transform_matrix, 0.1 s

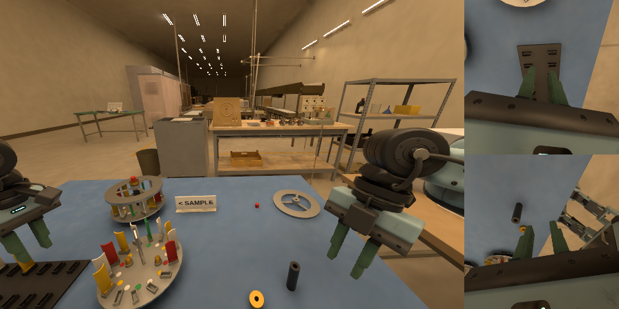R 413 -217 155, -12 24 -96, -87 -49 -1, 28. L 482 401 132, -1 1 -100, -96 27 1, 22. Base. Camera 228 -4 433, 94 -4 -35, -5 -100 0
right matrix: 0.474 -0.872 -0.121 0.413 -0.838 -0.489 0.242 -0.217 -0.270 -0.013 -0.963 0.155; gripper: 0.028
left matrix: -0.270 -0.963 -0.007 0.482 -0.963 0.270 0.008 0.401 -0.006 0.009 -1.000 0.132; gripper: 0.022
base: 0.000 0.000 0.000

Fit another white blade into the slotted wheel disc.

right matrix: 0.474 -0.872 -0.122 0.413 -0.838 -0.489 0.242 -0.217 -0.270 -0.012 -0.963 0.155
left matrix: 0.116 -0.993 -0.010 0.490 -0.993 -0.116 0.008 0.438 -0.009 0.009 -1.000 0.131
